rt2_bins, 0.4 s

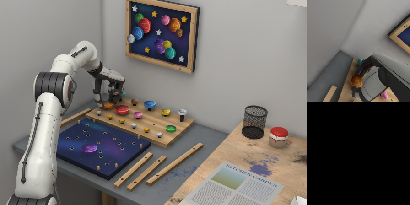R 789 338 55, 0 -1 -100, 99 -13 0, 46, tips 22 33 176, 33 100 178, 9 101 178, -14 59 80, -31 59 73. Base. Camera -470 -688 886, 75 47 -46, 55 -84 3

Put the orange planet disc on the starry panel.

0 118 116 146 128 128 138 197 128 128 128 128 128 128 128 128 128 128 129 127 128 128 128 128 128 128
